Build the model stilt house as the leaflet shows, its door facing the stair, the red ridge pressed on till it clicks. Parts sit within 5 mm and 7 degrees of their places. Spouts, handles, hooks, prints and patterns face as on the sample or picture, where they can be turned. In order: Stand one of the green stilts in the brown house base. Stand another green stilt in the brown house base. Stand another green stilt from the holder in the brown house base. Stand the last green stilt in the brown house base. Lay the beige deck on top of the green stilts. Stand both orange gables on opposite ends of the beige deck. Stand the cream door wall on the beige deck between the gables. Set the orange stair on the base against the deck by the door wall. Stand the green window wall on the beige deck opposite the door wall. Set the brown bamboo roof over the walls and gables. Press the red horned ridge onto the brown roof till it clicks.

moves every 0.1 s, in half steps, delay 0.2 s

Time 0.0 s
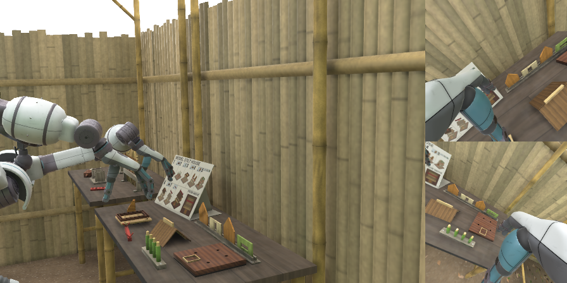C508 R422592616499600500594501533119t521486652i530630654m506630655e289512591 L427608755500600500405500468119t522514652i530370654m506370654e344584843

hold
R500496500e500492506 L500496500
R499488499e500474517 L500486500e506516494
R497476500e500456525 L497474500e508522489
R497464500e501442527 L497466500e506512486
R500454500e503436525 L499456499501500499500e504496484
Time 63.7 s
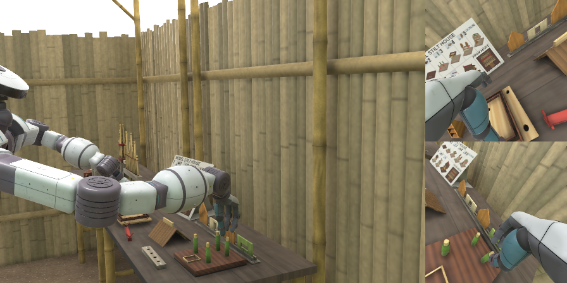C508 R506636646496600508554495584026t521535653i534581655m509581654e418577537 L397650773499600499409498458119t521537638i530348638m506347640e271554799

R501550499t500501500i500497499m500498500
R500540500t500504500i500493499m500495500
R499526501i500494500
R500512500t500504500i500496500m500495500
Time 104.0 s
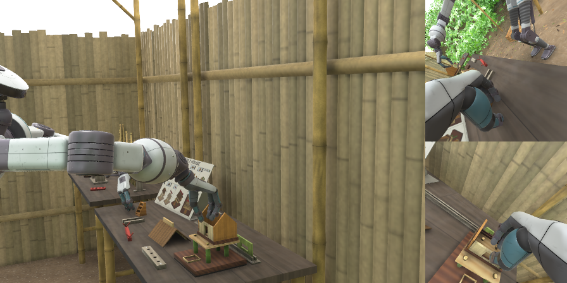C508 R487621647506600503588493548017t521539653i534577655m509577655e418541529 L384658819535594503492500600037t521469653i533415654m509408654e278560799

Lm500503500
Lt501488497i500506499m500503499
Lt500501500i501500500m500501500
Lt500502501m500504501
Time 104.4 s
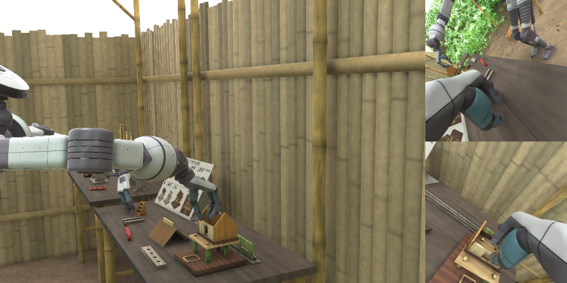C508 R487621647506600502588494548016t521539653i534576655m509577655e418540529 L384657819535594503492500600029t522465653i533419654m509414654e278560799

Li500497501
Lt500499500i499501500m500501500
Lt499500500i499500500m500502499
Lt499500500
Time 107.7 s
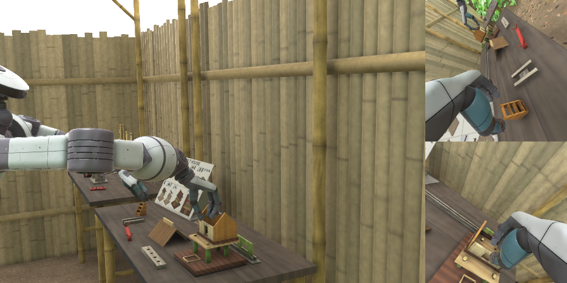C508 R487621647506600502588494548016t521539653i534576655m509577655e418541529 L400641805537587533433501574056t521480653i534404655m509404654e262548797

L499550499500504500500
L499566499
L500566500t500497500i500502500m500501500
L500552500t500493500i500505500m500505500
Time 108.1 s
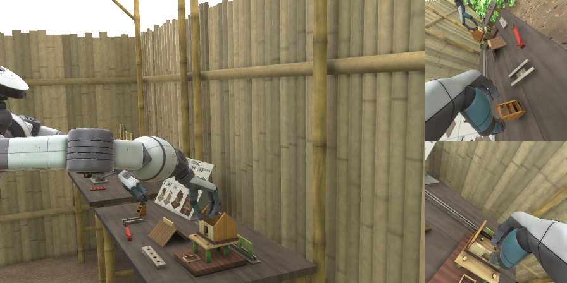C508 R487621647506600502588494548016t521539653i534576655m509577655e418541529 L400648804538587532434501575056t521480653i534404655m509404654e264551798

L499534499t500490500i500509500m500508500
L497514500t500489500i500510500m500510500
Lt500491500i500510500m500511500
Lt501496499i499502499m500502499
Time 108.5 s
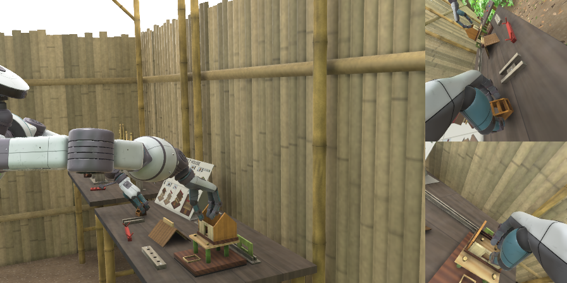C508 R487621647506600502588494548016t521539653i534576655m509577655e418541529 L400658804538587532434501575042t521472653i534410655m509410654e267553798

Lt502485496i499506498m500504498
Lt503474492i498510497m500508496
Lt502474492i499513497m499511496
Lt502474493i498516497m499514496
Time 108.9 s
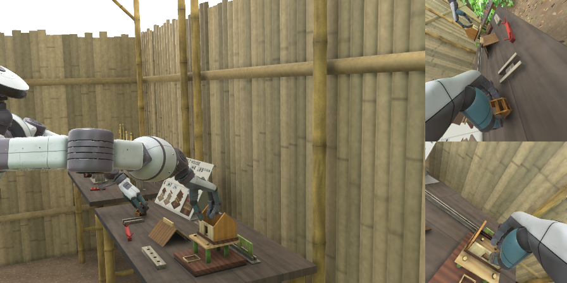C508 R487621647506600502588494548016t521539653i534576655m509577655e418541529 L400658804538587532434501575035t522469653i534413654m509413654e267553798

hold
R501498501t500498500i500502500m500502500 L501496499
R514490506 L503482497t503473492i499515496
R531482511501500501500 L506464489
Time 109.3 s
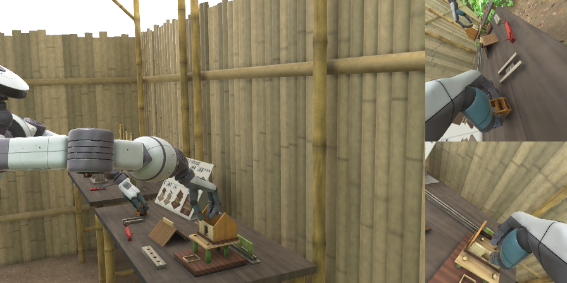C508 R487621647506600502588494548016t521539653i534576655m509577655e418541529 L400658804538587532434501575034t521468653i533414655m509414654e267553798

R552494518501502501500e514496537 L517454463501502499500
R571512525500504503500e520504554 L528456435500504497500
R582532531500504503500e524520566 L538460414
R586546532500504500500e524532572 L541466405499504499500
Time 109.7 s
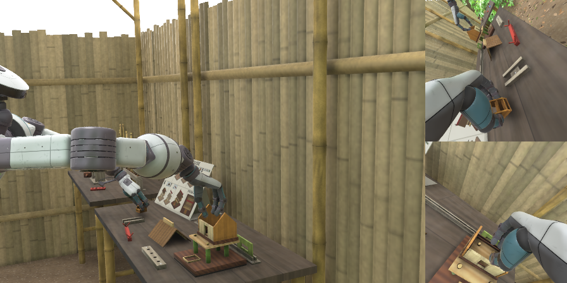C508 R495619650505600503588494547020t521537653i534578655m509578655e421540536 L402650799539586533435501576034t521469653i534414655m509414654e266551798

R585554531500506500500e521538575 L544468400499506496500
R579554528e520542576 L545468398
R571558525500504500500e514548571 L542474398499504496500
R559558523e511544568 L542474398499504496500
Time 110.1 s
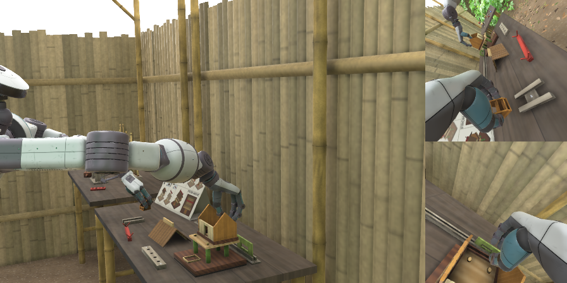C508 R513629657503600502590497544020t521537653i534578655m509579655e426548552 L411643779542585531438503578034t521469653i534414655m509414654e271554799

R541548516501502499500 L544476397499506496500
R524536507 L544478397499506496500
R510522501500502497500 L544480397499504496500
L544480397499504496500e568528497
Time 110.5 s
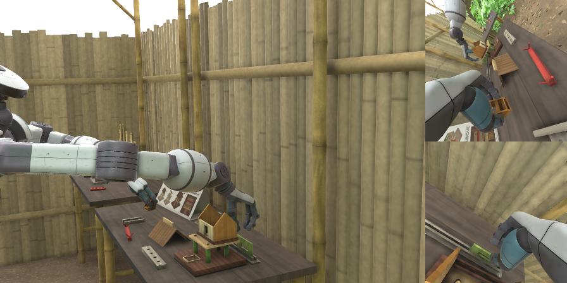C508 R523639661502600503590497542020t521537653i534578655m509579655e427555563 L420637757545585529440504580034t521469653i534414655m509414654e281560799

L544482397499504496500
L544484397499506496500
L544486397
L544486397499504496500
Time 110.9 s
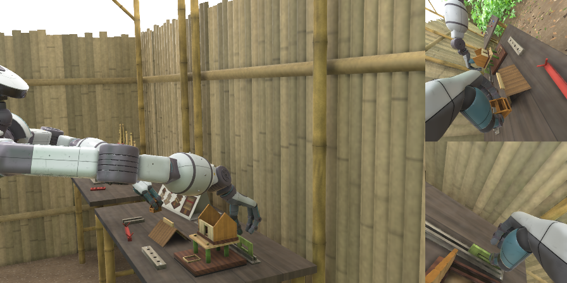C508 R524641661503600502591496542020t521537653i534578655m509579655e427556564 L430633735548584527443507582034t521469653i534414655m509414654e296566798

L544488397499504496500e588536477
L542488395499506496500
L545486395499506496500
L545488395499504496500
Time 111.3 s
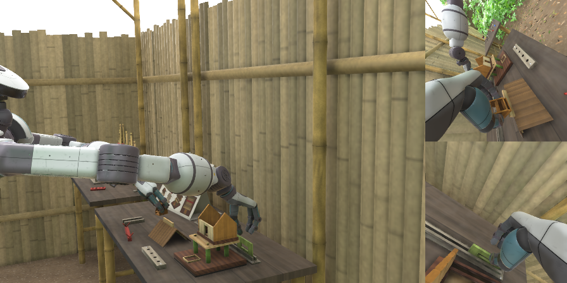C508 R524641661503600502591496542020t521537653i534578655m509579655e428556564 L439631713551583525446508583034t521469653i534414655m509414654e314575794

L544488397499504496500
L544488397499504496500
L544488397499506496500e590532446
L544488394499506496500e590524443
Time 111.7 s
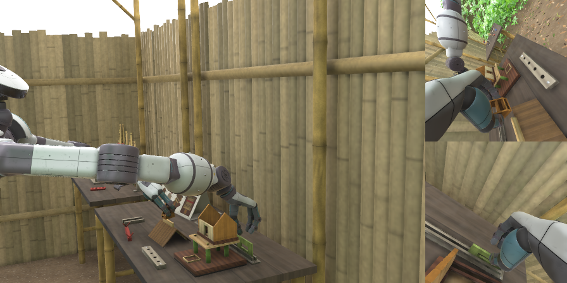C508 R524641661503600502591496542020t521537653i534578655m509579655e428556564 L448628691553582522449511585034t521469653i534414655m509414654e333584785

L544488397500504494500e588526438
L542494395499504496500e583528433
L542504395499506496500e579530429
L542514398e573532426
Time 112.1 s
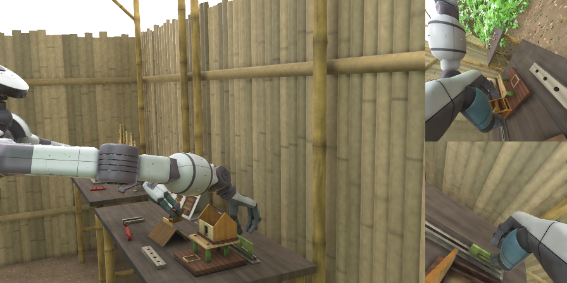C508 R524641661503600502591496542020t521537653i534578655m509579655e428556564 L458626669556580520452512587034t521469653i534414655m509414654e352589772

L539536404499504496500e561540425
L535554414499504496500
R500500500 L528574432499504496500
L520582452
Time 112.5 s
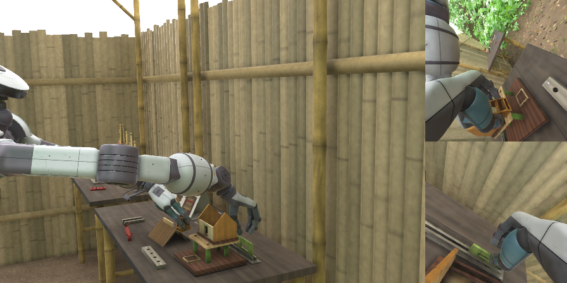C508 R524641661503600502591496542020t521537653i534578655m509579655e428556564 L467630647558579518455514588034t521469653i534414655m509414654e365597756

L510570476
L503548492
L500528500
L499514499
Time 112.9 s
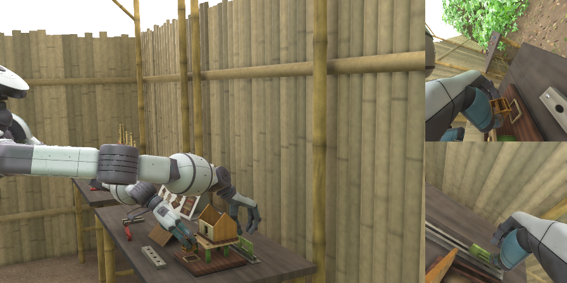C508 R524641661503600502591496542020t521537653i534578655m509579655e428556564 L471645638559579517456515589034t521469653i534414655m509414654e366606749

hold
hold
hold
hold
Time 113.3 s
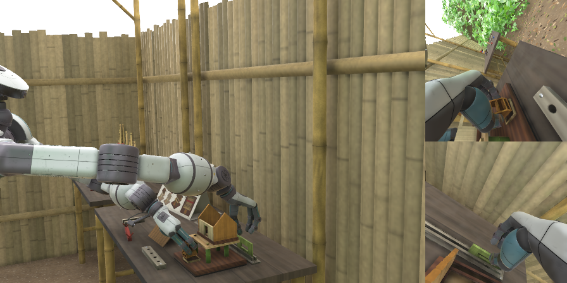C508 R524641661503600502591496542020t521537653i534578655m509579655e428556564 L471648638560579516456515589034t521469653i534414655m509414654e365607748

L503502503
L506502503499500501500
L507504504
L507502504499500501500
L507504504497500503500
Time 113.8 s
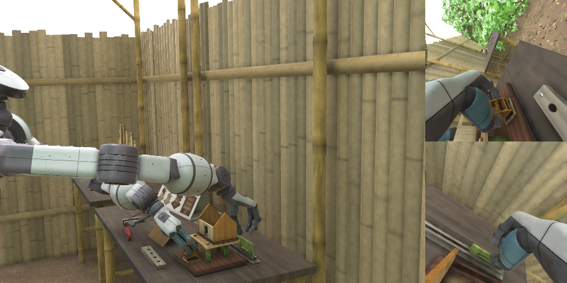C508 R524641661503600502591496542020t521537653i534578655m509579655e428556564 L472648638559579516456515589034t521469653i534414655m509414654e366607748

L508504503
L504506501
L500506500
L496506501
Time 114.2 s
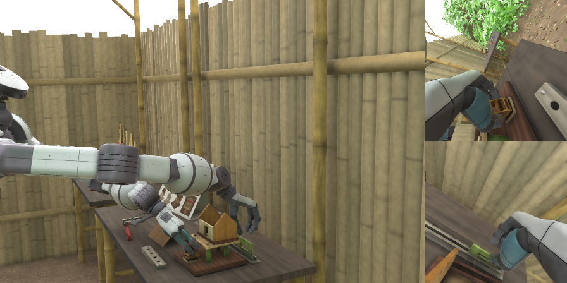C508 R524641661503600502591496542020t521537653i534578655m509579655e428556564 L473649639558580515456516588034t521469653i534414655m509414654e366607748

L493504501501500501500
L497504500503500511500
L507504499506500523500
L513508496509500525500e548450480
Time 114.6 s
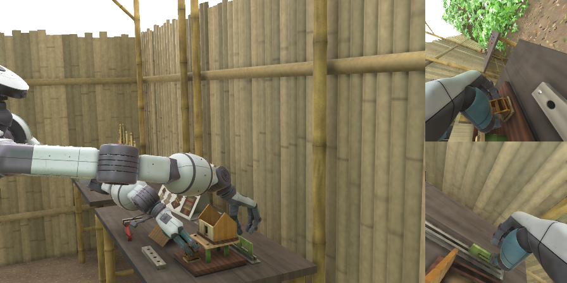C508 R524641661503600502591496542020t521537653i534578655m509579655e428556564 L472650639556581516455514588034t521469653i534414655m509414654e366606748

L511508494507500524500
L507506496504500516500
L503504497
L500504500
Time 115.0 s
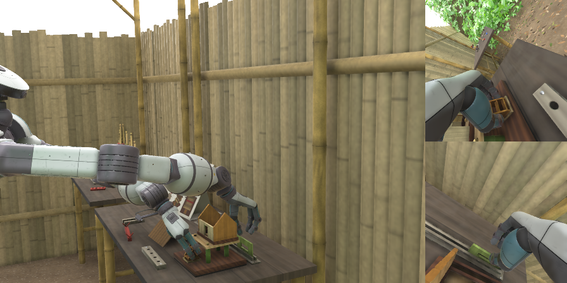C508 R524641661503600502591496542020t521537653i534578655m509579655e428556564 L474652639543588520454502589034t521469653i534415655m509414654e374598745

hold
hold
L500500500
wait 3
R499516499 L500502500t502477494i498512497m500510497
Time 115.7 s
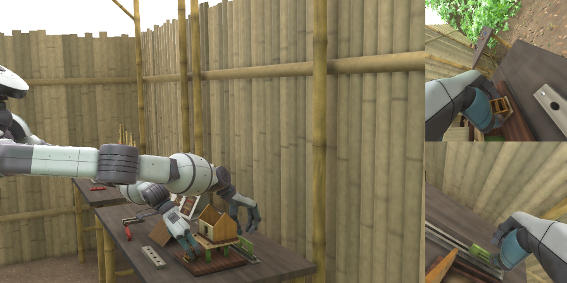C508 R524641661503600502591496542020t521537653i534578655m509579655e428556564 L474652639542588520454502589034t521469653i534415655m509414654e375598744

R499532499501500499500 Lt501490498i499505499m500504499
R499542499 L500504500t500501500i501500500m499500500
R500536500t500501500i500498500m500498500 Li500499500m500499500
R501528501t500505500i500495500m500494500 Li500499500
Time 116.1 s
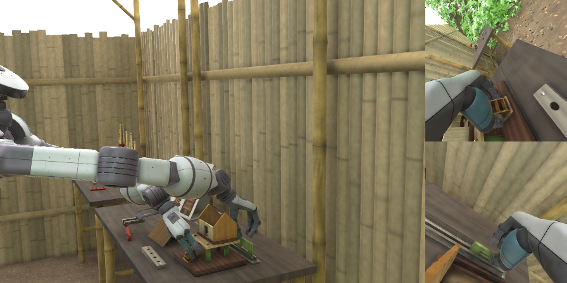C508 R524646660504600503591496542020t521537653i534578655m509579655e427559564 L474652639543588520454502589036t520470653i534414655m509413654e374598744

R500520500 L501498501t501500500i500499500m500499500
R500510500i500495500m500494499 L499482499t501501500i500498500m500498500
Rt500504500i500495500m500494499 L494464497t500506500i500494500m500494500
Ri500495500m500495500 L493448496t500507500i500494500m500494500
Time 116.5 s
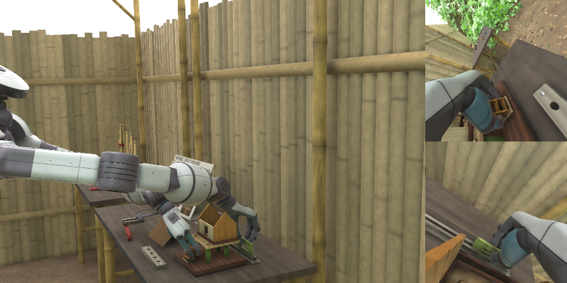C508 R524651660504600503591496542010t521542653i534573655m509573655e427562564 L474651639542588520454502589039t521471653i534412655m509412654e375598745

Rt500504500i500495500m500496500 L493444496t500505500i500496500m500496500
Rt500501500i500495500m500500501 L493452496m500499500
Rt501509497i499496498m500496498 L494468497
Rt502520493i498492496m499491495 L497484500
